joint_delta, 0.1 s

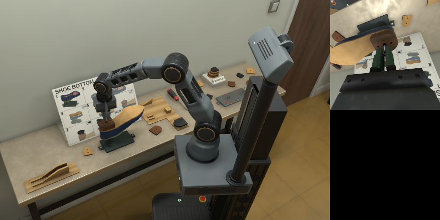R joints 19 27 95 0 58 -129, 510 -157 219, 0 0 -100, 94 34 0, 8. Torso joints 529. Base. Camera 423 999 1293, -12 -74 -67, -99 10 7

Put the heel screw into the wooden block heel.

R500505504500491500492 B500500500
